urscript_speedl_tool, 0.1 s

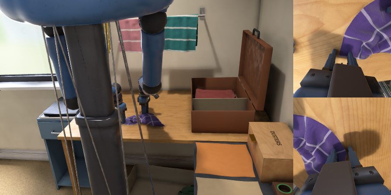R -66 740 1523, -4 100 -1, 28 2 96, 39. L -222 741 1435, 4 100 3, 84 -2 -54, 38. Base. Camera 1516, -3 38 92, 100 8 0

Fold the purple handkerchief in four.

speedl(in_tool([0.000, 0.001, 0.004, 0.00, 0.00, 0.00]), a=5) # right
rq_move(149) # right
speedl(in_tool([-0.001, 0.000, 0.006, 0.00, 0.00, 0.00]), a=5) # left
rq_move(153) # left
set_base([0.000, 0.000, 0.00])
